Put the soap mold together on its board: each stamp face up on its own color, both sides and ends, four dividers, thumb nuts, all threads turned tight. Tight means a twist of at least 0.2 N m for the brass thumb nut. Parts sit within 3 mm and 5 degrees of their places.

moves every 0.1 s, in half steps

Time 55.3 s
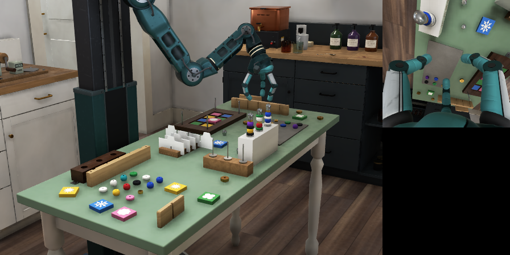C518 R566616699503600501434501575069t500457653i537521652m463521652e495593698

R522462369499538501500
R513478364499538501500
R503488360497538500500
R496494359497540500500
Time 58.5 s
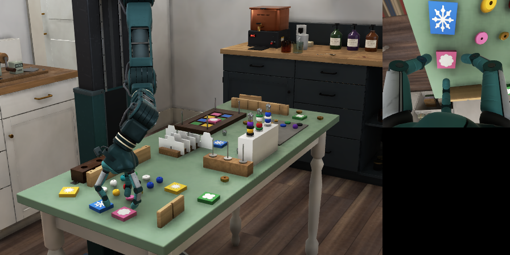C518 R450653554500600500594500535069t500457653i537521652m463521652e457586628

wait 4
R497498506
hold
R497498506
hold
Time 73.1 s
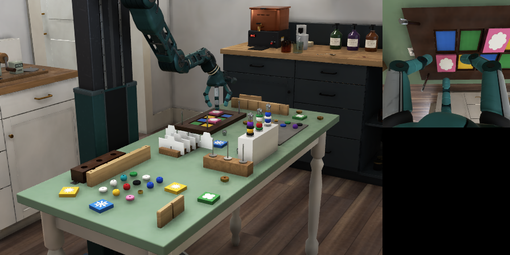C518 R530649792503600498409502459067t500458652i536521652m464521652e478587730

R547472454500516500500
R562470435500524500500
R571468419499528501500
R573466409499530501500
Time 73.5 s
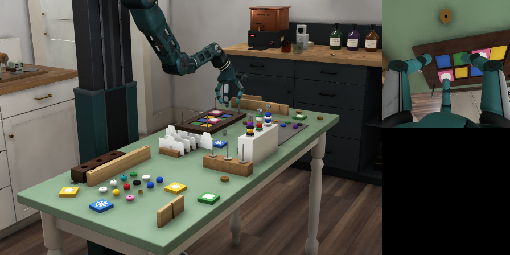C518 R543642778502600498403502475069t500458652i537522652m463521652e482589724

R570466403500532500500
R564466398499532499500
R558466395499532499500
R554466391500532500500
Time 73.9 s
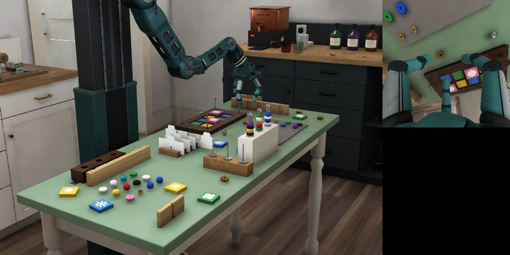C518 R557634756502600498400502499069t500458652i537522652m463521652e488591715

R548464388499534501500
R541464387497534500500
R535464387499532499500
R527464385500532500500
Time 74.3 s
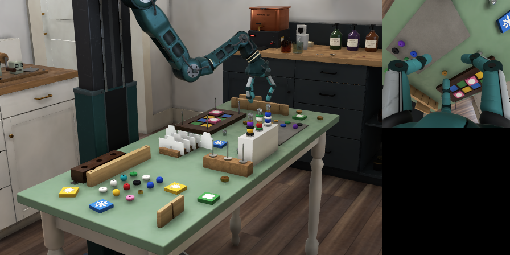C518 R567626730501600498403502524069t500458652i537522652m463521652e493591707

R521462382499534501500
R515462379497536500500
R508462381499534499500
R500464381500534500500
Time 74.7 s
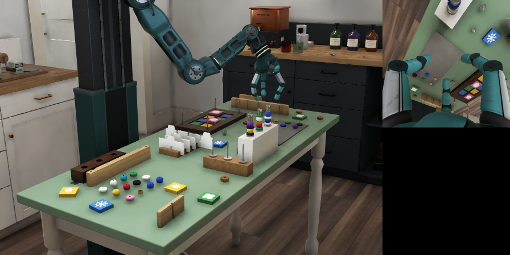C518 R571618704501600498413501548069t500458652i537522652m463521652e497591698

R494464378499536501500
R487472380499536501500
R480482379499536501500
R470492378497538500500
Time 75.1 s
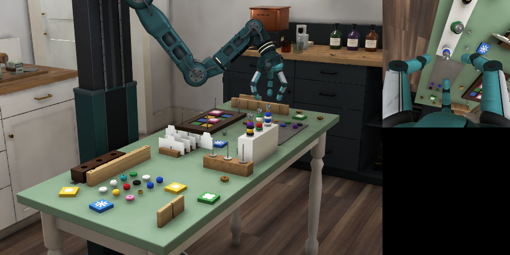C518 R569612680499600499427500568069t500458652i537522652m463521652e500591687

R461498378499538499500
R454500382500538500500
R448504387500538500500
R441516391499538501500
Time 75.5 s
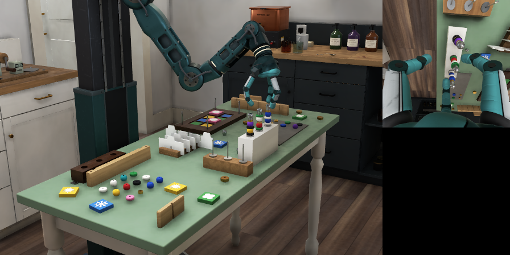C518 R560611650500600500453500588069t500458652i537522652m463521652e497593676

R435528394499538501500
R430540403497538500500
R425548410499538499500
R419552414500538500500
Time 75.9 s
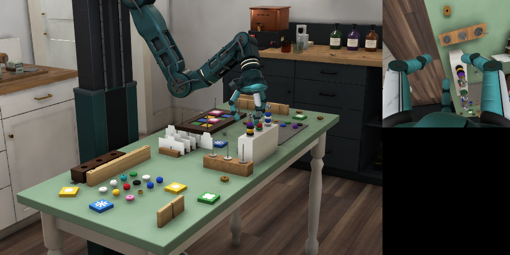C518 R547618631499600499476500597069t500458652i537522652m463521652e487597668

R414552419499538501500
R410552426499540501500
R405552432499540499500
R401554439499540499500
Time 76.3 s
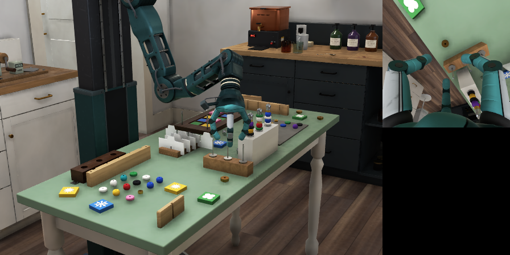C518 R526631611500600500510500600069t500458652i537522652m463521652e476600665

R398554445499540501500
R395552450499538501500
R396552459497538500500
R403548471497536500500
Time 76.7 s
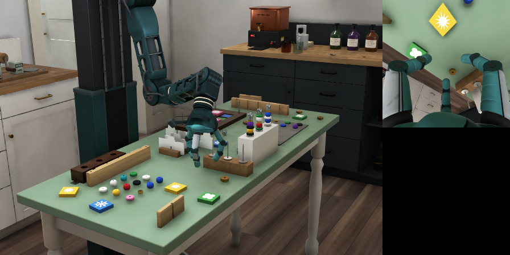C518 R503643600500600500539500592069t500458652i537522652m463521652e466603666

R415542480499532501500
R430536486500526500500
R447530491500520500500
R465522497499512501500
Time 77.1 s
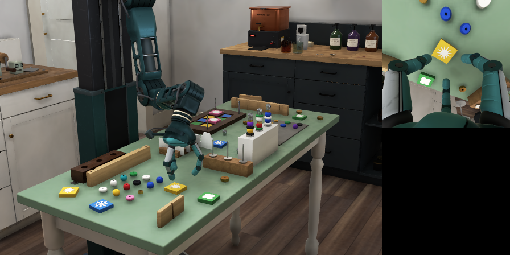C518 R488651596500600501557499582069t500458652i537522652m463521652e461604667

R479516499499506501500
R492510500
R496504502
hold
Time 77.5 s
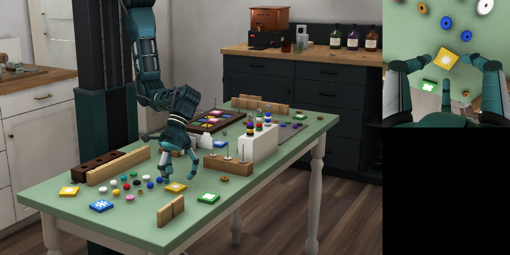C518 R485653595500600500559500581069t500458652i537522652m463521652e461604668

hold
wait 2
R499510501500502500500
R499520501500504500500
R499526501
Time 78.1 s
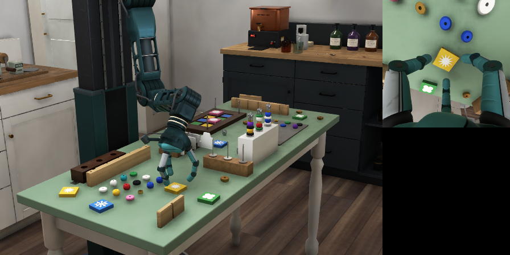C518 R485654595500600500560500580069t500458652i537522652m463521652e461604668

R499528501499502499500
R497526503
R497522503t500502500i498499500m502499500
R496516502t500508500i493496500m507496500
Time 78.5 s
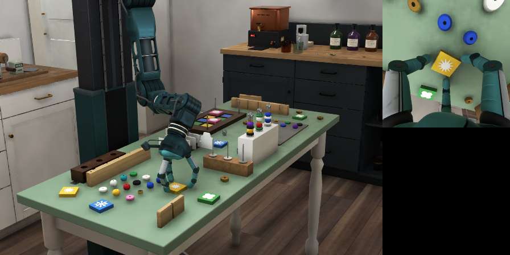C518 R485660595500600500561500579069t500458652i537521652m463521652e460604668

R497512500t500511500i490494500m510494500
R499506501t500501500i499500500m501500500
Rt500502499i496498499m504498499
Rt500504498i492495497m508495497
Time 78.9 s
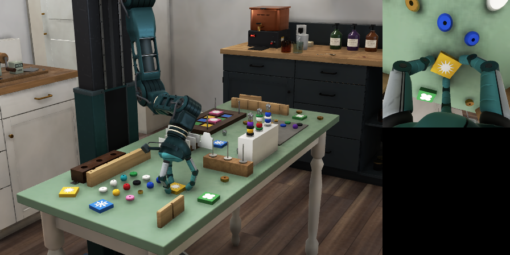C518 R485661595500600500561500579058t500464652i533519652m468519652e460604668

Rt500507498i489494497m511494497
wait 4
R496500502
hold
hold
hold
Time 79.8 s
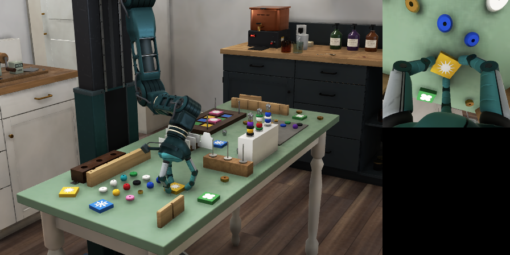C518 R485662595500600500561500579054t500467651i532518652m469518652e460604669

R500484503
R507466504500498500500
R528454508501492499500
R553448514501488499500
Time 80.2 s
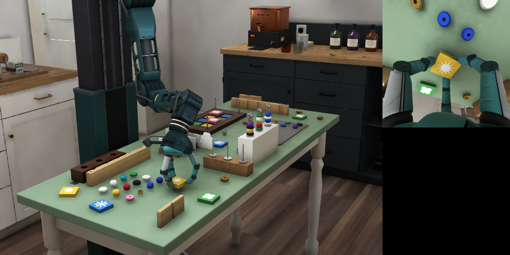C518 R488655596500600500559500581054t500467651i532518652m469518652e461604668

R577442526501482499500
R594436534501478499500
R600434545503476500500
R600434551503476500500m510495497
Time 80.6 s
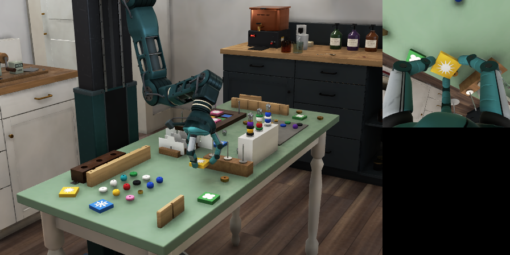C518 R508642603500600501546499589054t500467651i532518652m469518652e469602666

R596434558501474499500m510495497
R594432564501474499500m510495497
R589432566500474497500m510495497
R589434566498474496500m510495497
